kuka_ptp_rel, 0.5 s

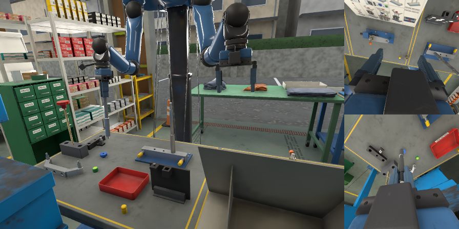R joints -9 15 104 -2 -113 -143, 524 -148 1054, 10 -1 -99, 47 88 4, 15. L joints 27 31 88 0 -112 -27, 566 460 1110, 11 6 -99, 0 -100 -6, 94. Torso joints 833. Base. Camera 1210 512 1231, -87 -39 -31, -39 92 -4

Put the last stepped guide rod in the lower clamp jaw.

R: PTP_REL {A1 -16.52, A2 6.71, A3 -12.30, A4 0.72, A5 2.09, A6 -5.75}
R: GRIP(0.3)
L: PTP_REL {A1 -0.05, A2 0.01, A3 -0.01, A4 -0.03, A5 0.00, A6 0.03}
